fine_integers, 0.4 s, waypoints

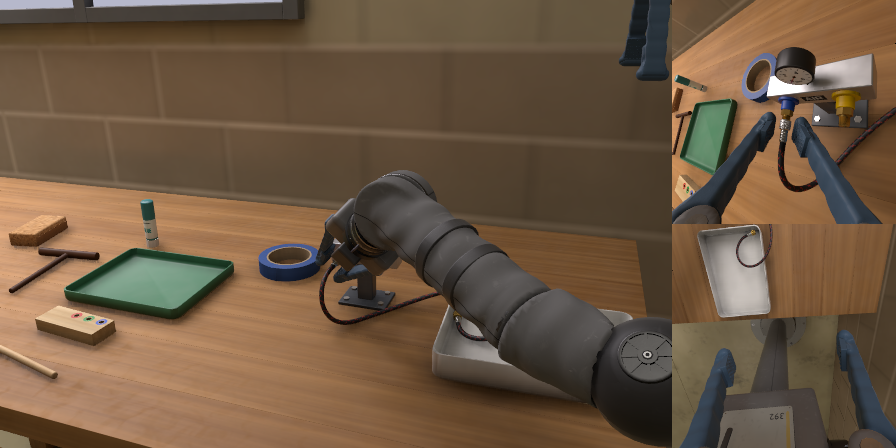R 327 -94 375, 0 0 -100, 5 -100 0, 124. L 730 -13 83, 52 -60 -61, -74 3 -67, 22. Camera 446 814 485, 30 -88 -36, -95 -31 -3
32677,-9383,37527,-31396,-800,10,12400,72970,-1304,8299,-16534,22094,-13576,2173

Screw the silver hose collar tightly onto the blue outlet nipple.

32691,-9396,37521,-31382,-801,9,12400,72729,-1334,8852,-23235,25231,-8280,2173
